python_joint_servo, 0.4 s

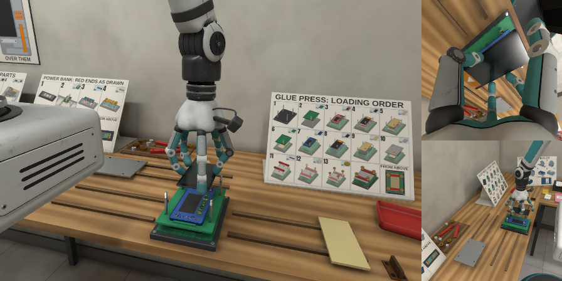R joints 29 18 135 0 27 -119, 378 -179 136, 0 -1 -100, 1 100 -1, 60, tips 0 -37 146, 90 -29 145, 22 31 146, -22 32 146, -90 -29 145. Torso joints 737. Base. Camera -93 -298 361, 93 19 -32, 22 -98 4
arm.servo_j([0.512, 0.306, 2.358, -0.008, 0.474, -2.070])
arm.gripper.move(0.060)
arm.move_thumb(0.000, -0.037, 0.146)
arm.move_index(0.090, -0.029, 0.145)
arm.move_middle(0.022, 0.031, 0.146)
arm.move_ring(-0.022, 0.032, 0.146)
arm.move_little(-0.090, -0.029, 0.145)
torso.move(0.737)
base.move(0.000, 0.000, 0.000)

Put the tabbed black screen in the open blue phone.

arm.servo_j([0.483, 0.447, 2.360, 0.010, 0.334, -2.058])
arm.gripper.move(0.045)
arm.move_thumb(0.000, -0.030, 0.144)
arm.move_middle(0.018, 0.025, 0.144)
arm.move_ring(-0.019, 0.026, 0.144)
